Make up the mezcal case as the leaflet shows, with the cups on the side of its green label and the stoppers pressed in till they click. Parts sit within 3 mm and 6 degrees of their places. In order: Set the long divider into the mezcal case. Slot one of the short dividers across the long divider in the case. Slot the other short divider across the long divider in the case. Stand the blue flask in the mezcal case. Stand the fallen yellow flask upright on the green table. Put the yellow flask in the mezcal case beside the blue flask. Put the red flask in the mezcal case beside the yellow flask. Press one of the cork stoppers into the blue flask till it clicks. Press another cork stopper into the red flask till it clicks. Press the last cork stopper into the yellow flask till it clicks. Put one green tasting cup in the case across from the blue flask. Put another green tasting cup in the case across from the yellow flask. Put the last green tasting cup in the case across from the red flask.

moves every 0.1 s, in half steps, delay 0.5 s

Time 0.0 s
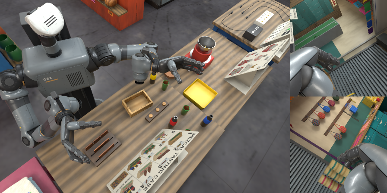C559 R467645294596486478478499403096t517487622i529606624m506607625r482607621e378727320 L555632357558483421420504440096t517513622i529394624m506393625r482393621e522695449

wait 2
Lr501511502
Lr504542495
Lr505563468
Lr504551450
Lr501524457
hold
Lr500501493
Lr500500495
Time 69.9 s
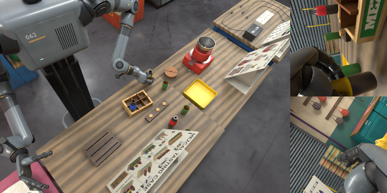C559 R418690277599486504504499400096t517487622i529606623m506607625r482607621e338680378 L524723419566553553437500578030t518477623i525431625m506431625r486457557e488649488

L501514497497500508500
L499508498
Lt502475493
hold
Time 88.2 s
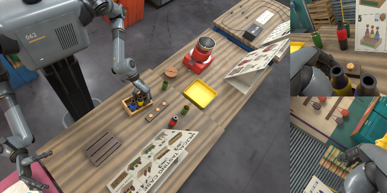C559 R418690277599486504504499400096t517487622i529606623m506607625r482607621e338680378 L511725377491590458402499520051t516487623i527420625m506420625r487459561e470662487

L500478504
L501456508
L501448508
L501448508e515474516
L502448510502500499500e515472516
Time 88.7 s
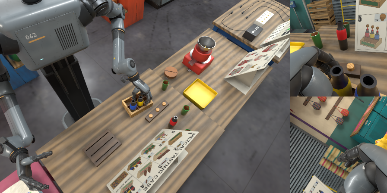C559 R418690277599486504504499400096t517487622i529606623m506607625r482607621e338680378 L511725377491590458402499520053t516488623i527419625m506418625r487460566e470662487

L504448509e512474514
L512456502500498500500e514482507
L524466495498496501500e519492499
L548474480496494500500e532506483
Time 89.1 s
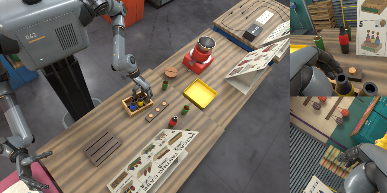C559 R418690277599486504504499400096t517487622i529606623m506607625r482607621e338680378 L512718378491590458402499520053t516488623i527419625m506418625r487460567e471659490

L573484466496492500500
L590494455496490500500
L594502451496488500500
L596508448496488500500e551532438
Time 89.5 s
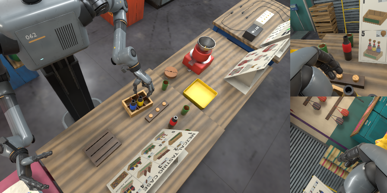C559 R418690277599486504504499400096t517487622i529606623m506607625r482607621e338680378 L513707380491591459402499519053t516488623i527419625m506418625r487460567e474653492

L591512448494488500500e550526437
L592514450494488500500
L586516452496490500500
L569514461496492500500
